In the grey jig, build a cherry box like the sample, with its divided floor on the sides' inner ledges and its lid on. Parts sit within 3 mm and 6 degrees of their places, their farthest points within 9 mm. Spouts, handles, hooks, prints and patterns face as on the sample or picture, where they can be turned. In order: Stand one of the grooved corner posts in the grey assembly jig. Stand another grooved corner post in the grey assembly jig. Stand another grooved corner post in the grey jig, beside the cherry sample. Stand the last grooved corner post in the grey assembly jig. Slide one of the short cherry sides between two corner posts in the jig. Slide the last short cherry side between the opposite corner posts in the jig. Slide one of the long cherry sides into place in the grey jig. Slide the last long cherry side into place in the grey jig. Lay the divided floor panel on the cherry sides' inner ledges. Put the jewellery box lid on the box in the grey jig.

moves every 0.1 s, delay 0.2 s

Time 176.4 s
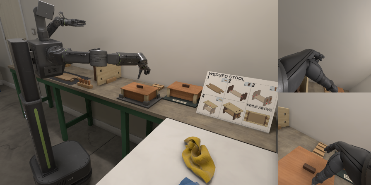C523 R506597576481594527559488580081t512490603i520587605m505590605r492534555l482533550e441551503 L370510684588509453453499412081t513510603i518411604m503411605r489410602l476412586e266560685

hold
hold
hold
hold
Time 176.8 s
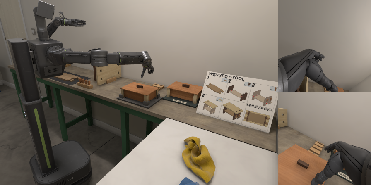C523 R511596571481594527559489580081t512489603i520589604m505590605r492534555l482533550e442552504 L370511684588509453453499412081t513510603i518411604m503411605r489410602l476412586e266560685

hold
hold
hold
hold
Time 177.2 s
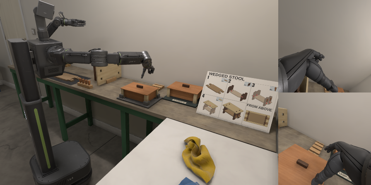C523 R511596571481594527559489580081t512489603i520589604m505590605r492534555l482533550e442552504 L370511684588509453453499412081t513510603i518411604m503411605r489410602l476412586e266560685

hold
hold
hold
hold
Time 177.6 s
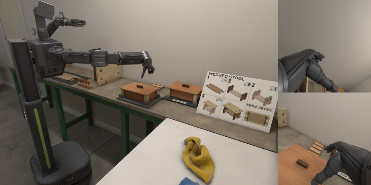C523 R511597571481594527559489580081t512489603i520589604m505590605r492534555l482533550e442552504 L370511684588509453453499412081t513510603i518411604m503411605r489410602l476412586e266560685

hold
hold
hold
hold
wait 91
done
